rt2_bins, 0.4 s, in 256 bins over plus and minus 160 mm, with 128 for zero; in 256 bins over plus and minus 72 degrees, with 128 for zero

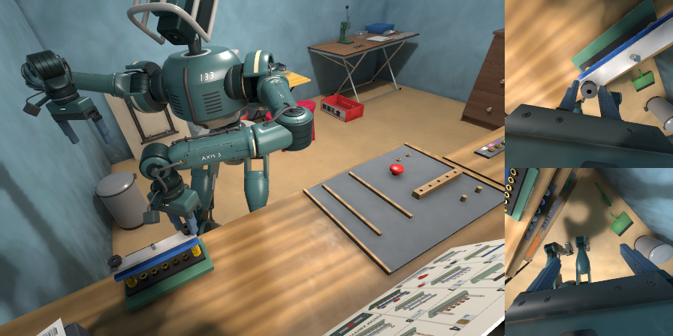R 329 -255 310, 0 0 -100, 0 -100 0, 110. L 486 73 144, 0 0 -100, -18 -98 0, 36. Base. Camera 842 384 623, -76 -24 -60, -20 97 -13

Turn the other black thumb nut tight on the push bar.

0 128 128 128 128 128 128 0 128 128 128 128 129 212 172 128 128 128
